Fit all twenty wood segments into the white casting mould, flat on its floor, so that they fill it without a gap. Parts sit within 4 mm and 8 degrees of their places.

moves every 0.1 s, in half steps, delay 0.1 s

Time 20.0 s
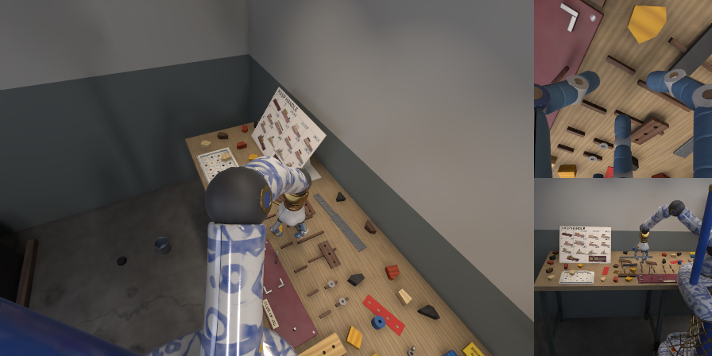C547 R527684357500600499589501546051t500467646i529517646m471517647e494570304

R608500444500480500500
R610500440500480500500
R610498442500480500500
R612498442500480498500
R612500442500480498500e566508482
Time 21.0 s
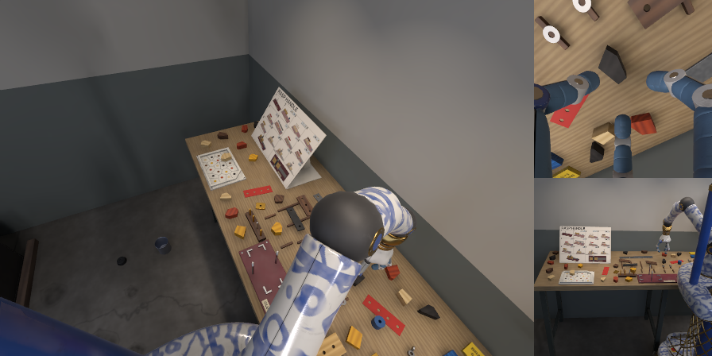C547 R589684326499600500565501576051t500467646i529517646m471517647e536573292

R608500444500480498500
R612502442500480498500
R610506442500482500500
R606520444500482500500
R600540448500482498500
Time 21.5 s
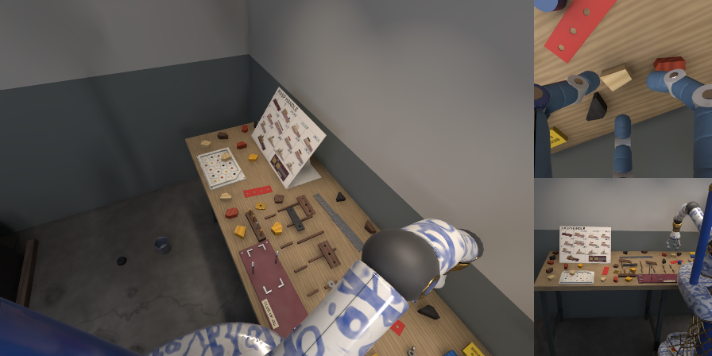C547 R619685311498600500550501586051t500467646i529517646m471517647e555586282

R580556460502486498500
R556562472502490498500
R528552486
R510536496
R500516502
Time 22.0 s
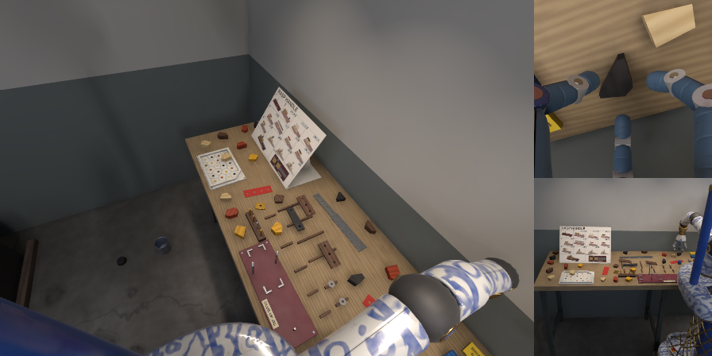C547 R635698303498600501542500591051t500467646i529517646m471517647e565604277

hold
hold
hold
hold
R504510496498504500500t500502500i498499500m503499500
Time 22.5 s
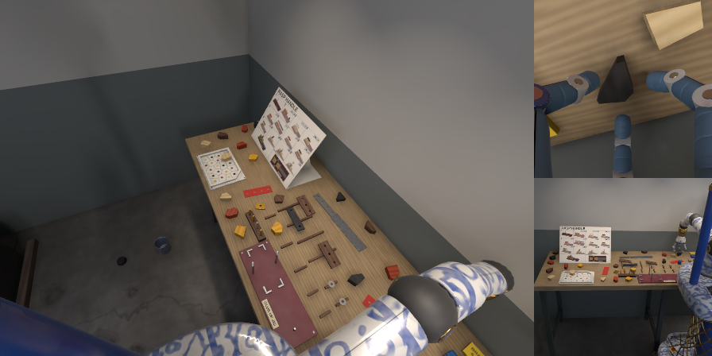C547 R635700303499600501542500591051t500467646i529517646m471517647e565603277

R508522494498510500500t500504500i496497500m504498500
R506524494m504498500
R502516496500504500500t500504500i496497500m504497500
R500508498t500504500i496498500m504497500
Rt500504500i496498500m504497500
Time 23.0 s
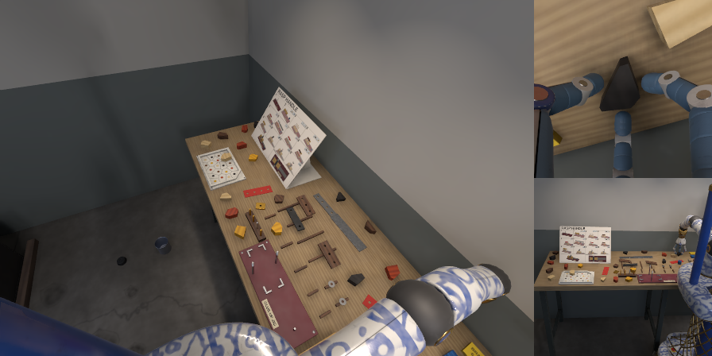C547 R636704302499600500547501589040t500472646i524514646m475514647e566608277

Rt500504500i496498500m505498500
Rt500504500i496498500m505498500
Rt500504500i496498500m505498500
Rt500504500i496498500m504497500
R500496500t500501500i499499499m501499499
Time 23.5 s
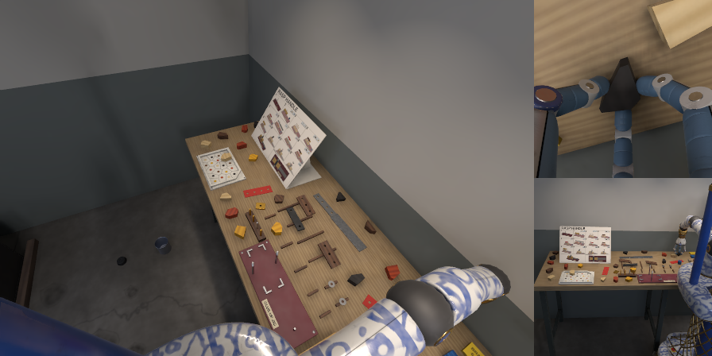C547 R636704302499600500547501588029t500477647i519512647m481511647e566608277

R498486500t500504498i494496497m506496497
R496472502t500509496i488493494m512493494
R482456512t500514493i482490490m518490490e480456514
R466450522i483490491e466438522
R446464532t500513494e462436526
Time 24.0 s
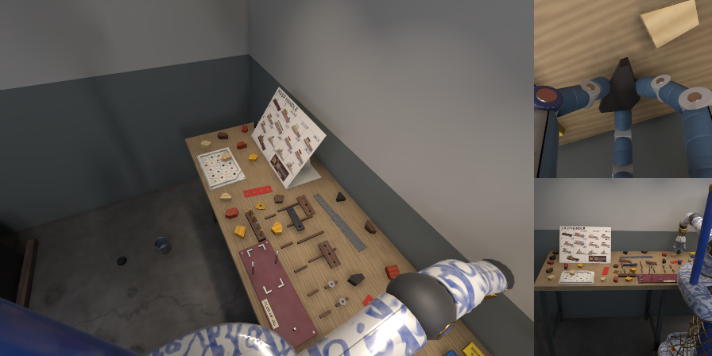C547 R632696304499600500547500589026t500479646i518511646m483510646e563599280

R436484536500500500500m516490491e460444528
R446494532e466462524
R464496522
R484498510
R494500502
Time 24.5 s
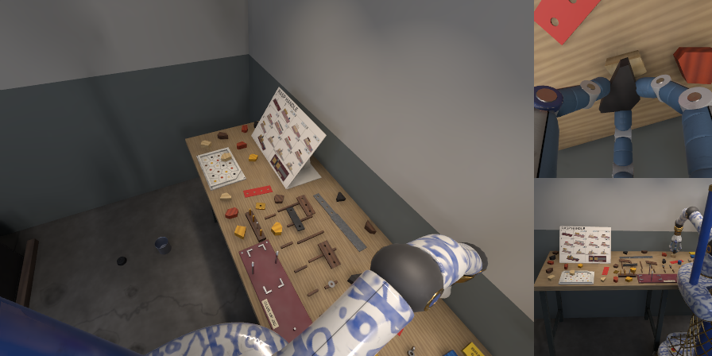C547 R621694311500600500546500589026t500479646i518511646m483510646e556590284

hold
R500500500
B499501500
B495505500
B488512500
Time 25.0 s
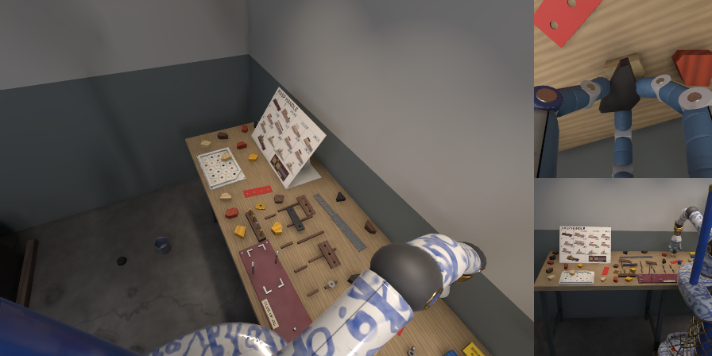C547 R620694311499600500547500589026t500479646i518511646m483510646e554590285

B481519500
B478523500
B479522500
Ri484489491 B484516500
B491508500
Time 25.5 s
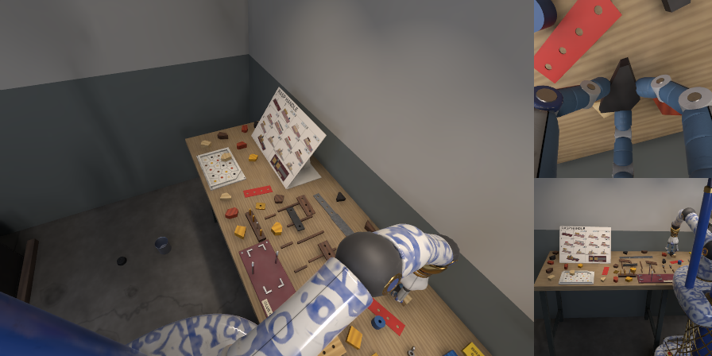C547 R605694316500600500546500589026t500479646i518511646m483510646e541590290

B497504500
B498507500
B496513500
B493519500
B491524500
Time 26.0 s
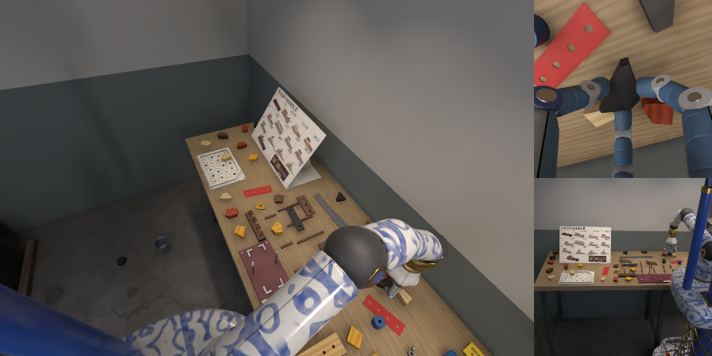C547 R601694320499600500546500589026t500478646i518511646m483510646e536590294

B489529500
B487533500
B486537500
B485540500
B484542500
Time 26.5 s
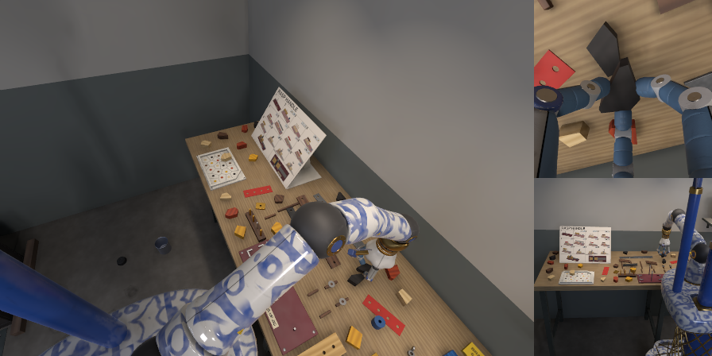C547 R589694332499600500546500589026t500478646i518511646m483510646e525590304

B483544500
B483544500
B483544500
B484544500
B485542500
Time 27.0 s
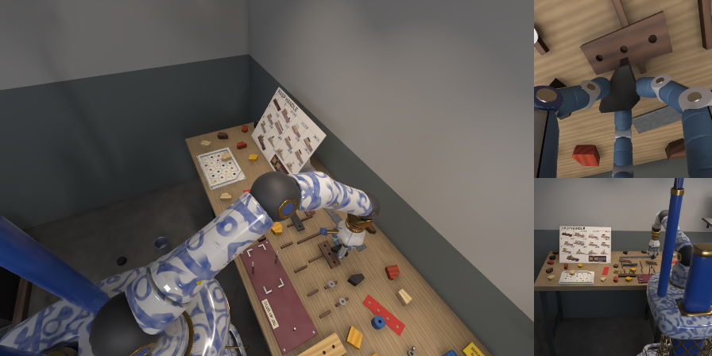C547 R570694350499600500546500589026t500478646i518511646m483510646e507590322

B485539500
B486536500
B488532499
B490528500
B491523500
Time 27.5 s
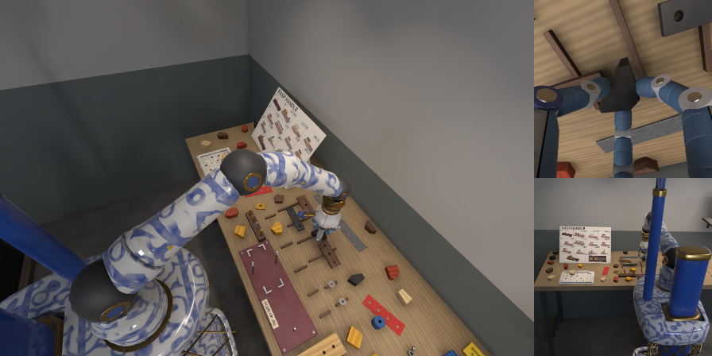C547 R555694364500600500547500588026t500478646i518511646m483510646e491590337

B493517500
Ri485488491 B496511500
B498505500
hold
hold
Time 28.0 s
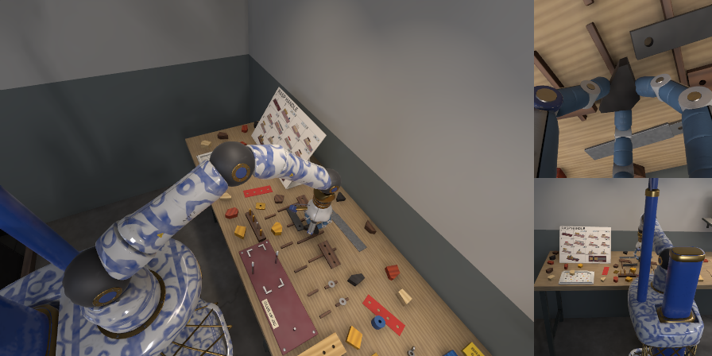C547 R550694369499600500547500588026t500478646i518510646m483510646e485590343

hold
hold
R488500510500494500500
R476500524500486500500
R454498546500474500500
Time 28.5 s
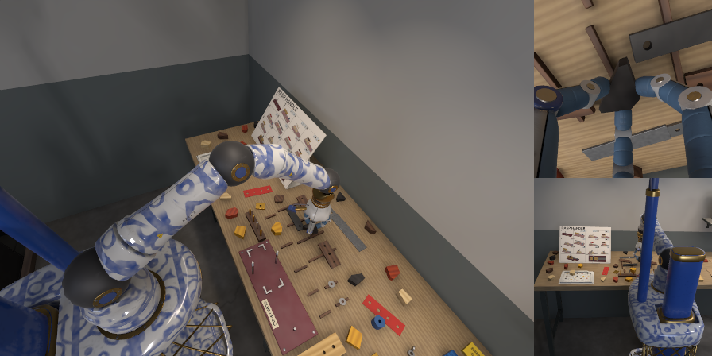C547 R548694370499600500544500590026t500478646i518510646m483510646e485589343

R434498564500462500500
R420498576500454500500
R414500582500450500500
R410500586500450500500i484490491m515490492
R410500586500450500500
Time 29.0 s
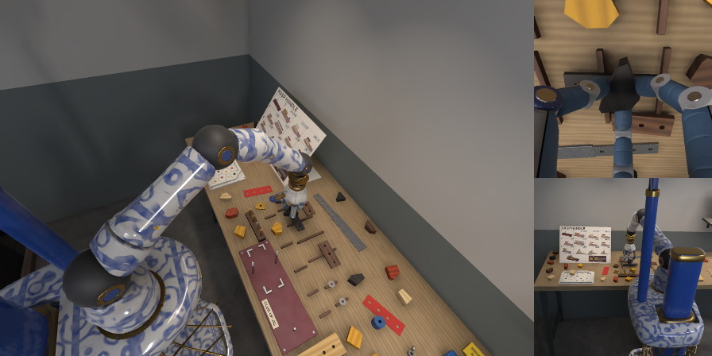C547 R529694389500600500506500600026t500478646i518510646m483510646e476584350

R410498588500448500500
R410500586500450502500
R410500586500450502500e456510536
R412500584500450500500
R410500586500448500500
